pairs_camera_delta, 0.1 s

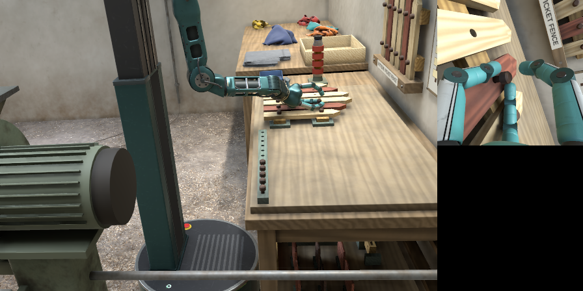R 396 -182 1646, 96 10 26, 27 -17 -95, 30, tips 0 -23 153, 20 11 152, -20 12 153. Base. Camera 1401, -9 -91 -42

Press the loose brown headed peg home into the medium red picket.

position x=+0 y=-1 z=+0 grip=+1 thumb thumb_x=+0 thumb_y=+0 thumb_z=+0 index index_x=+0 index_y=+0 index_z=+0 middle middle_x=+0 middle_y=+0 middle_z=+0 | base forward=+0 left=+0 turn_left=+0.0
